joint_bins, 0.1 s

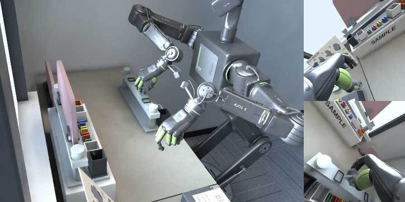R joints 109 21 -106 138 65 -99 107, 348 -88 173, 3 -30 -95, 100 5 1, 27, tips 15 27 124, 24 68 125, 6 68 125, -10 42 56, -22 42 51. L joints 79 87 -66 128 69 -76 49, 412 363 223, 0 1 -100, -99 -13 0, 51, tips 15 -14 124, 24 -80 125, 6 -80 125, -10 -41 66, -21 -39 60. Torso joints 357. Base. Camera 793 1056 879, -33 -78 -53, -94 33 10

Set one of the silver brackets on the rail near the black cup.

126 123 123 127 125 129 134 32 128 128 128 128 128 128 128 128 128 128 128 128 128 128 128 128 128 128 128 128 128 128 136 128 128 128 128 128 128 128 128 128 128 128 128 128 128 128 129 128 128 128
